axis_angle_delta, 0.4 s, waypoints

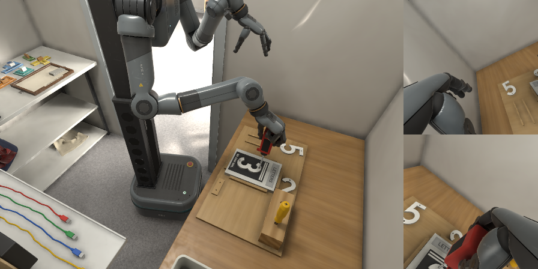R 526 -305 221, -2 3 -100, 95 -32 -3, 36, tips 16 20 123, 26 72 124, 6 72 124, -14 43 56. L 435 -27 425, 0 0 -100, -100 0 0, 96, tips 17 13 122, 29 -106 123, 6 -107 125, -18 -107 121. Base. Camera 350 -965 875, -8 70 -71, 99 12 1

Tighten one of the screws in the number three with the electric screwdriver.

right position: -0.1 -0.1 -1.0; rotation: 0.25 0.96 -0.15 0.5; gripper: 2.1; thumb: 0.5 3.1 -0.9; index: -0.1 -1.5 -0.4; middle: 0.0 -1.6 -0.5; ring: 0.0 0.0 0.0
left position: 0.2 -0.1 -0.1; rotation: 0.40 0.92 0.07 0.1
base: 0.0 0.0 0.0
